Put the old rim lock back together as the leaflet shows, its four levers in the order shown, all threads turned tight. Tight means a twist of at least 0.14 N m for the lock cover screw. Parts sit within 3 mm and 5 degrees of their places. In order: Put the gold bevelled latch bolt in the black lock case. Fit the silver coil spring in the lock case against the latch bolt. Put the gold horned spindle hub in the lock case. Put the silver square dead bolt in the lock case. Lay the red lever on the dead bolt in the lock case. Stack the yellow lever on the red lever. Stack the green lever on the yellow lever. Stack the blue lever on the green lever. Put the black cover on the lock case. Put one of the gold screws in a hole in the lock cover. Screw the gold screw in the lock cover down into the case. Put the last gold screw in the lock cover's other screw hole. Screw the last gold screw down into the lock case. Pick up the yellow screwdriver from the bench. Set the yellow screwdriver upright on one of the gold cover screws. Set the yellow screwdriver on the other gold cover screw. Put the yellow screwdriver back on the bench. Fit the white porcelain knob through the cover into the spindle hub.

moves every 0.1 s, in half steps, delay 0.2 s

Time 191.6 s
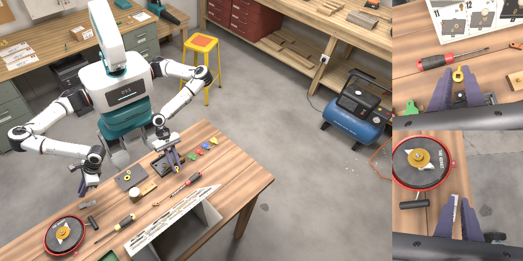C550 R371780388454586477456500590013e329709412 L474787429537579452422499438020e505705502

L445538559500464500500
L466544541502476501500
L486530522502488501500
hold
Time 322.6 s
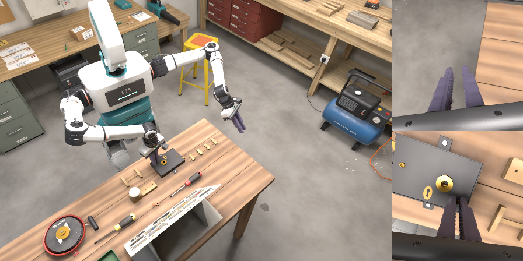C550 R448799444500600500421500438007e383704417 L566782486550582471450500413018e523718579

R504498497500618500500
R504498497498620499500
R504498497498620499500e509472517
R503498499498610499500
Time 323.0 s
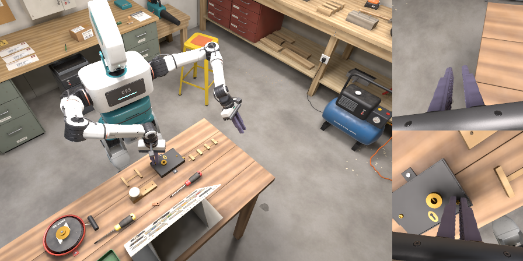C550 R448799444499600501402499522008e385700419 L566782486550582471450500413018e523718579

R503498499500570500500
hold
hold
hold
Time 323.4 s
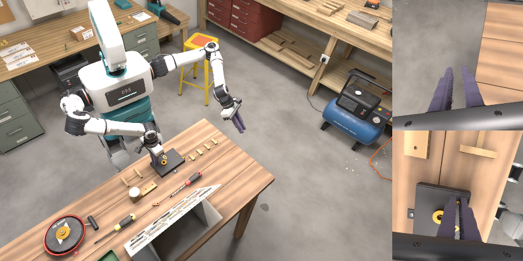C550 R448799444499600501435499576008e386696421 L566783486550582471450500413018e523718579

R503498499498500499511
hold
hold
hold
hold
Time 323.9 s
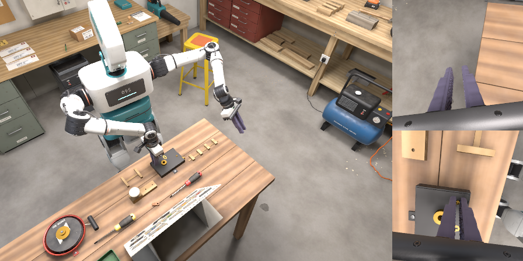C550 R448799444499600500435500576013e386696422 L566782486550582471450500413018e523718579

R498500499
hold
hold
hold
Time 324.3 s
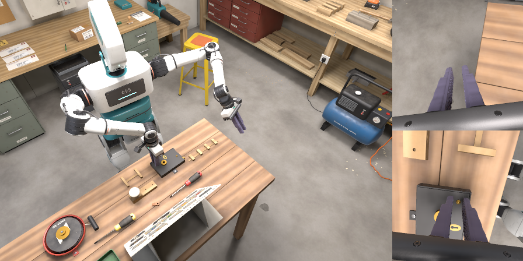C550 R448799444500600500435500576018e386696422 L566783486550582471450500413018e523718579

R499468497501496498500
R497436489503486499500
R490424469505462496500
R483430447508436493539
R477448435512420495500
